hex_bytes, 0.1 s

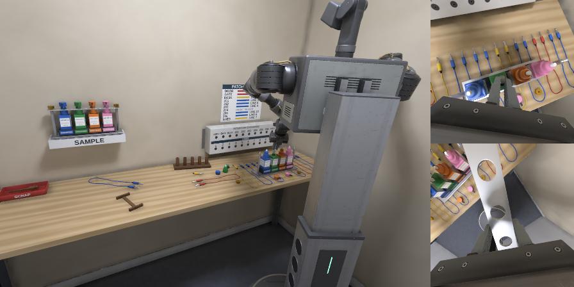R 687 326 1269, 0 100 0, 100 0 3, 43. L 420 502 1422, 2 87 50, 100 0 -4, 10. Base. Camera 1477, 2 33 94, 100 -5 0

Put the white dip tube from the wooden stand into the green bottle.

800800800800800800B2B7DE7FF83C800800800FFC800800800
